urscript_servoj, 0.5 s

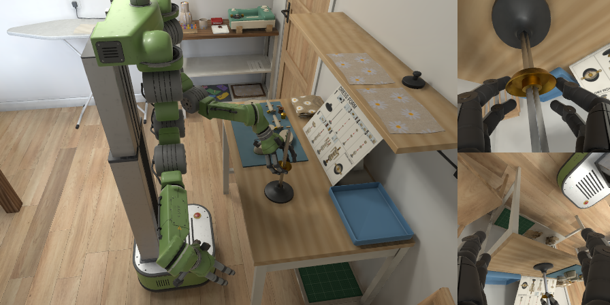R joints 89 -5 80 14 146 144 -91, 178 -568 121, 36 37 -86, -64 76 6, 126, tips 18 -74 147, 18 74 147, -18 74 147, -18 -74 147. L joints -48 -2 53 57 15 -83 -67, 514 -222 167, 52 -35 -78, 70 70 16, 57, tips 19 36 147, 18 -37 147, -18 -33 147, -18 33 146. Torso joints 767. Base. Camera 154 -1090 1049, 11 74 -67, 99 -14 1
servoj([1.5566, -0.0932, 1.4026, 0.2515, 2.5521, 2.5076, -1.5874]) # right
rq_move(0) # right
set_thumb([0.018, -0.074, 0.147]) # right
set_index([0.018, 0.074, 0.147]) # right
set_middle([-0.018, 0.074, 0.147]) # right
set_ring([-0.018, -0.074, 0.147]) # right
servoj([-0.8291, -0.0405, 0.9263, 0.9908, 0.2570, -1.4430, -1.1642]) # left
rq_move(139) # left
set_thumb([0.019, 0.036, 0.147]) # left
set_index([0.018, -0.037, 0.147]) # left
set_middle([-0.018, -0.033, 0.147]) # left
set_ring([-0.018, 0.033, 0.146]) # left
set_torso([0.767])
set_base([0.000, 0.000, 0.0000])

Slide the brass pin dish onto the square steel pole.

servoj([-0.8301, -0.0059, 0.7670, 0.9188, 0.1562, -1.2004, -1.2117]) # left
rq_move(170) # left
set_thumb([0.019, 0.034, 0.147]) # left
set_index([0.018, -0.034, 0.146]) # left
